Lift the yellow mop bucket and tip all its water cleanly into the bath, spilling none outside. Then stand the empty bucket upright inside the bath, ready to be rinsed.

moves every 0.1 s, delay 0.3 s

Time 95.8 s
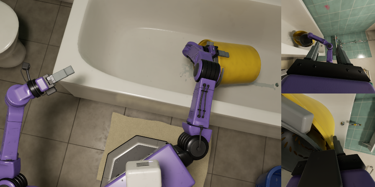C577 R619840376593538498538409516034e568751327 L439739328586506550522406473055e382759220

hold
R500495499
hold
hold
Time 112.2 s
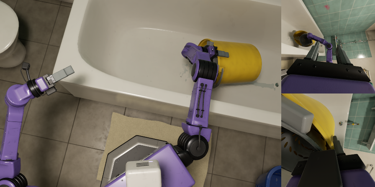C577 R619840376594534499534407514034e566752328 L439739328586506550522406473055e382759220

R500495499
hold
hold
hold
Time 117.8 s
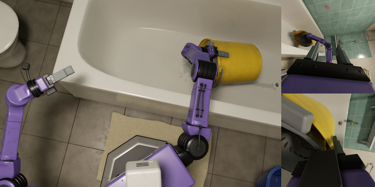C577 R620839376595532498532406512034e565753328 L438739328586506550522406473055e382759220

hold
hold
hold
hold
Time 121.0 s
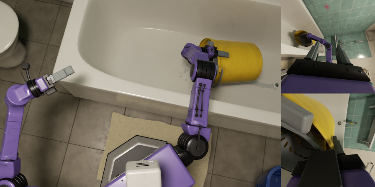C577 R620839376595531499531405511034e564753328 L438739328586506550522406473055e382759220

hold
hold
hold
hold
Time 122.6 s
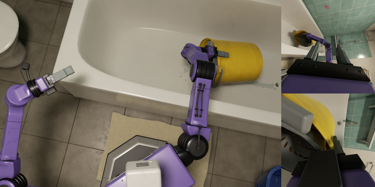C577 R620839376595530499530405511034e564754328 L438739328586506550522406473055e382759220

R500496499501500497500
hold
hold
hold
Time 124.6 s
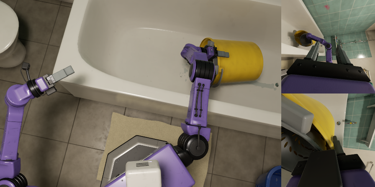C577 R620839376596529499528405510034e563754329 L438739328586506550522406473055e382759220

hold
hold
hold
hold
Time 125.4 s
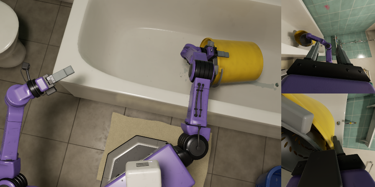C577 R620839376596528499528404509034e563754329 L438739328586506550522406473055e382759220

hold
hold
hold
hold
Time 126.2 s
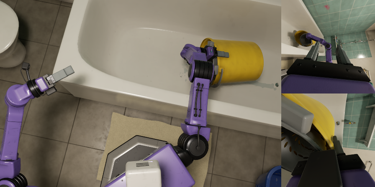C577 R620839376596527499527404510034e563755329 L438739328586506550522406473055e382759220

hold
hold
hold
hold
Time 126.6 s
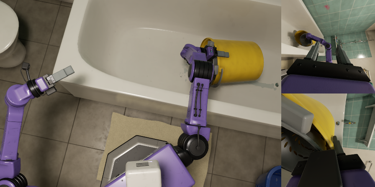C577 R620839376596527499527404509034e563755329 L438739328586506550522406473055e382759220

hold
hold
hold
hold
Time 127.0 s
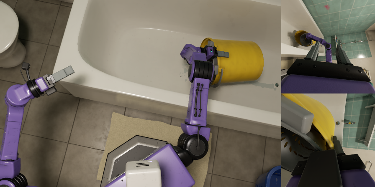C577 R620839376596527499527404510034e563755329 L438739328586506550522406473055e382759220

hold
hold
hold
hold
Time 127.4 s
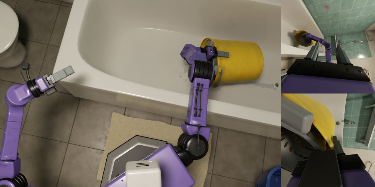C577 R620839376596527499527404509034e563755329 L438739328586506550522406473055e382759220

hold
hold
hold
hold
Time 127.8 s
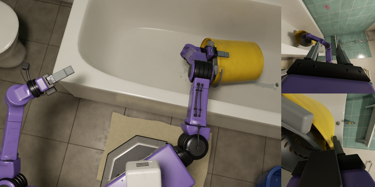C577 R620839376596527499527404509034e563755329 L438739328586506550522406473055e382759220

hold
hold
hold
hold
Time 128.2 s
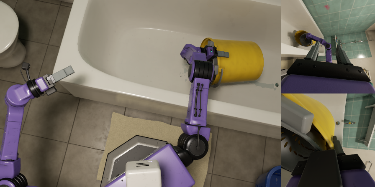C577 R620839376596527499527404509034e563755329 L438739328586506550522406473055e382759220

hold
hold
hold
hold
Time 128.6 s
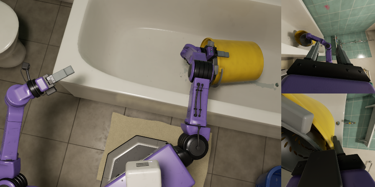C577 R620839376596527499527404509034e563755329 L438739328586506550522406473055e382759220

hold
hold
hold
hold
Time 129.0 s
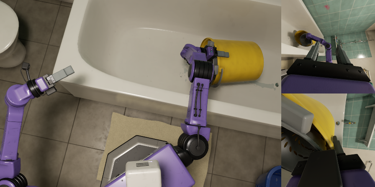C577 R620839376596527499527404509034e563755329 L438739328586506550522406473055e382759220

hold
hold
hold
hold
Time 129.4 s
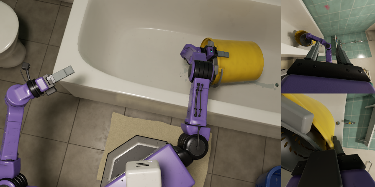C577 R620839376596527499527404509034e563755329 L438739328586506550522406473055e382759220

hold
hold
hold
hold
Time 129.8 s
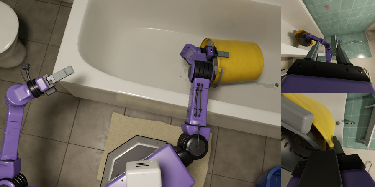C577 R620839376596527499527404509034e563755329 L438739328586506550522406473055e382759220

hold
hold
hold
hold
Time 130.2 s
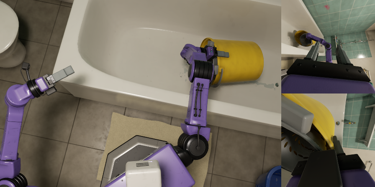C577 R620839376596527499527404509034e563755329 L438739328586506550522406473055e382759220

hold
hold
R500496499501500496500
hold
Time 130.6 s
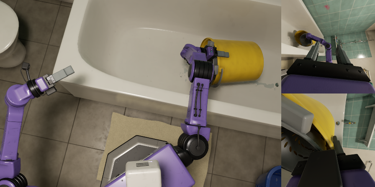C577 R620839376596527499527404509034e563755329 L438739328586506550522406473055e382759220

hold
R499496500500500496500
hold
R500495500500500495500
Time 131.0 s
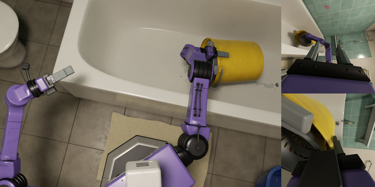C577 R620839376597526499525404509034e562755329 L438739328586506550522406473055e382759220

R500496499
R500496499501500496500
R500496499501500496500
R500496499501500495500
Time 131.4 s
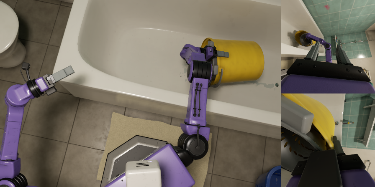C577 R620839376597524499524403510034e562756329 L438739328586506550522406473055e382759220

Re502501500
R500496499500500495500
R500496500500500495500
R500496500501500494500
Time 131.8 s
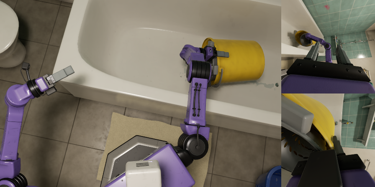C577 R620838376598522499522403509034e561757329 L438739328586506550522406473055e382759220

R500496500501500494500
hold
R500496499500500495500
R500496499500500495500
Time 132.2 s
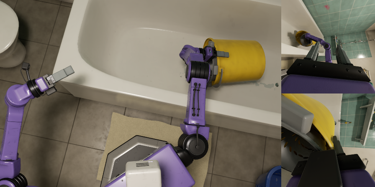C577 R620838376598519499519402509034e560758329 L438739328586506550522406473055e382759220

R500496499501500494500
hold
R500496500501500495500
R500496500500500495500
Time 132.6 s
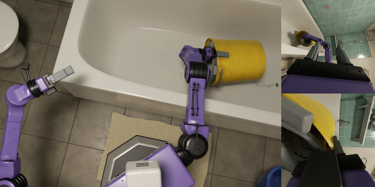C577 R620838376599516499516402510034e559760329 L438739328586506550522406473055e382759220

hold
R499497499500500495500
hold
hold
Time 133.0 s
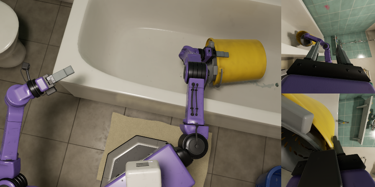C577 R620838376599514499514401509034e559761329 L438739328586506550522406473055e382759220

hold
hold
R501496500501500496500
hold
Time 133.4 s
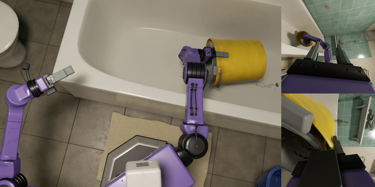C577 R620839376599513499513401510034e558762330 L438739328586506550522406473055e382759220

hold
hold
hold
hold
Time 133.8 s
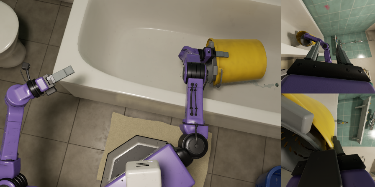C577 R620839376599512499512401509034e558762330 L438739328586506550522406473055e382759220

hold
hold
hold
hold
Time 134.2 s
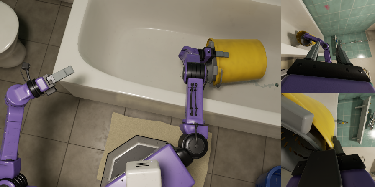C577 R620839376599512499512401509034e558762330 L438739328586506550522406473055e382759220

hold
hold
hold
hold
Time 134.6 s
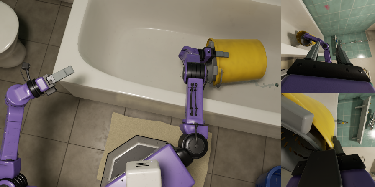C577 R620839376599512499512401509034e558762330 L438739328586506550522406473055e382759220

hold
hold
hold
hold
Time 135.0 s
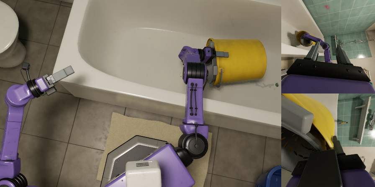C577 R620839376599512499512401509034e558762330 L438739328586506550522406473055e382759220

R498495499501500499500
R497494500501500501500
R494492500501501506500
R491491501501501509500
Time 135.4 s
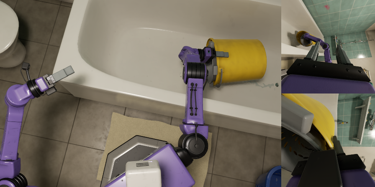C577 R620839376599512499512401509034e558762330 L438739328586506550522406473055e382759220

R488491502501502514500e520471495
R486494502502502516500e525471492
R485496502502503518500e526474491
R484496503502503519500e522475490
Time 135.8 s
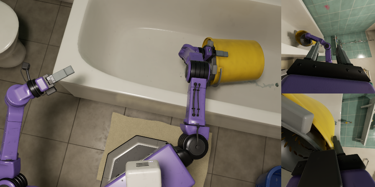C577 R618837377597523499523403509034e560757329 L438739328586506550522406473055e382759220

R483492504502503519500e523475488
R483487504502502519500e524475487
R482486503502502519500e526477485
R482486503502502520500e528481484
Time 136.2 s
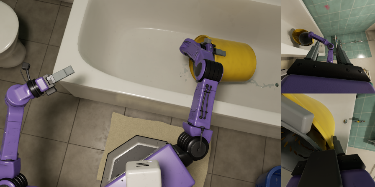C577 R613837377589546496546411507033e569748327 L438739328586506550522406473055e382759220

R481489503502503521500e528485483
R482492504502503522500e527490484
R482496504502502522500e527496485
R482499504503502521500e526500486
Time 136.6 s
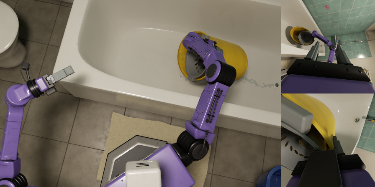C577 R608833379576565495565424504033e578741322 L438739328586506550522406473055e382759220

R482503504503502520500e523504488
R481507503502502521500e522508489
R481511504502502522500e522514490
R481514504502503522500e520518492
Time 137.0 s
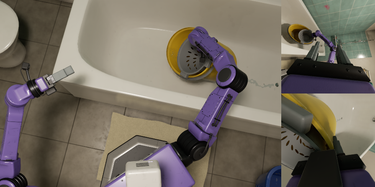C577 R602833380556582495583444502032e587739317 L438739328586506550522406473055e382759220

R481518504502503522500e519521492
R480523504503503522500e516522494
R480528504503503523500e513524496
R480532504504503523500e508523500
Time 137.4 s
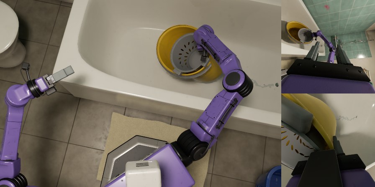C577 R596838381534594495594466499032e594743313 L438739328586506550522406473055e382759220

R482534504504504522500
R484535504504503520500
R485533504503503518500
R487532504503502516500
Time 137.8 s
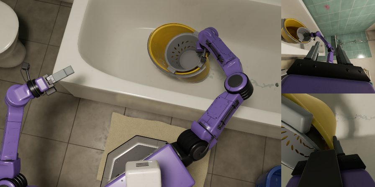C577 R590848382511599497599489496032e598750312 L438739328586506550522406473055e382759220

R489529503502502514500
R490526503503502513500
R492522502502502511500
R493519502502502510500
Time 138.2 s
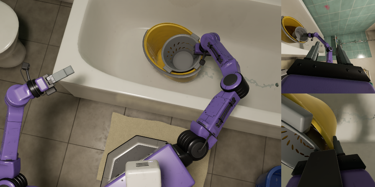C577 R586860383493600499600507493033e596756315 L438739328586506550522406473055e382759220

R494516501502501509500
R494514501502501508500
R495511501501501506500
R497508500501501505500
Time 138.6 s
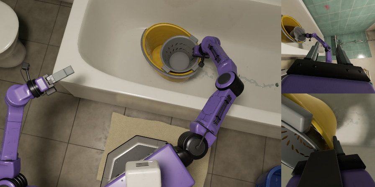C577 R583869384483599501598517491033e593762317 L438739328586506550522406473055e382759220

R498505500501500504500
R498503500501500504500
hold
hold
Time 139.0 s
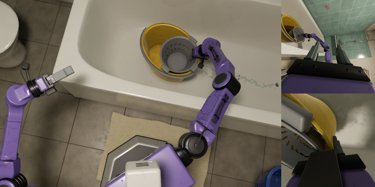C577 R582873385477597502597523491032e591766318 L438739328586506550522406473055e382759220

R499498500
R500498499500500503500
hold
hold
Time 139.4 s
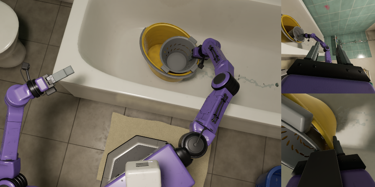C577 R581874385475597502596525491032e591767318 L438739328586506550522406473055e382759220

hold
hold
hold
hold
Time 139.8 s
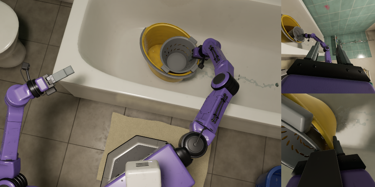C577 R582874385475597502596525491032e591768318 L438739328586506550522406473055e382759220

hold
hold
hold
hold
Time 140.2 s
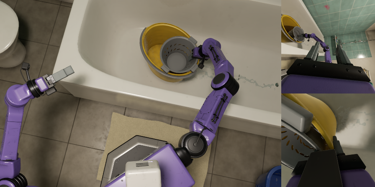C577 R582874385475597502596525491032e591768318 L438739328586506550522406473055e382759220

hold
hold
hold
hold
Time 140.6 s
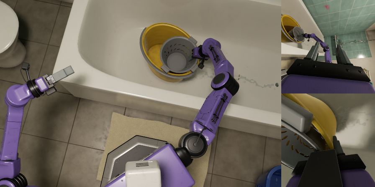C577 R582874385475597502596525491032e591768318 L438739328586506550522406473055e382759220

R501498500
R502500500501500503500
R503502500
R503502499
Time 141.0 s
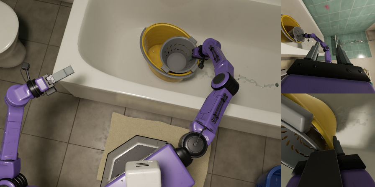C577 R582874385475597502596525491032e591768318 L438739328586506550522406473055e382759220

R503502500500500502500
hold
R502500500
hold
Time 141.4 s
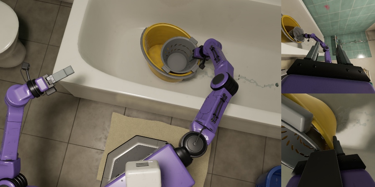C577 R583876385473596502596527491032e590769318 L438739328586506550522406473055e382759220

hold
hold
hold
hold
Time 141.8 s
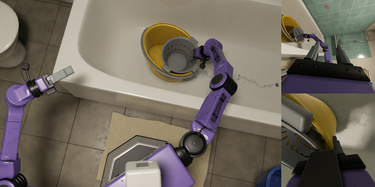C577 R583876385472596502596528491032e590771319 L438739328586506550522406473055e382759220

R500499500
hold
R500499500501500501540
R500500500500500501540
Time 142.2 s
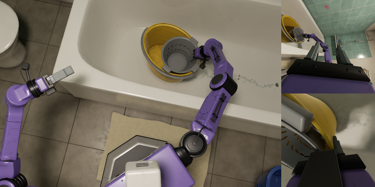C577 R583876385472596502596528491032e590771319 L438739327586506550522406473055e382759220

R500500500500500500534
hold
hold
R500496500
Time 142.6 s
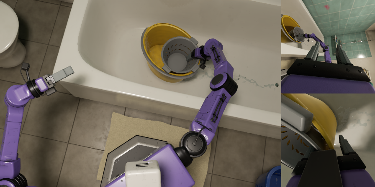C577 R583876385472596502595528491072e590771319 L438739327586506550522406473055e382759220

R502491499
R506479499
R509466499
R512452500
